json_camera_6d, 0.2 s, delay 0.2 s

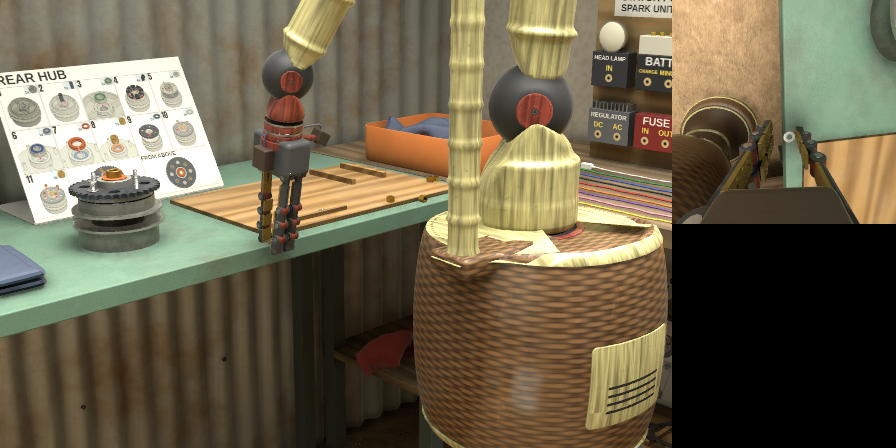R -104 19 1578, -10 91 40, -67 -36 65, 35. Base. Camera 1306, -1 -96 -27
{"arm": {"position": [-0.104, 0.019, 1.578], "rotation": [-0.736, 0.200, -0.646, -0.668, -0.363, 0.649], "gripper": 0.035}, "base": [0.000, 0.000, 0.000]}

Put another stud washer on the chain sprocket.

{"arm": {"position": [-0.109, 0.018, 1.582], "rotation": [-0.737, 0.201, -0.646, -0.669, -0.354, 0.653], "gripper": 0.020}, "base": [0.000, 0.000, 0.000]}
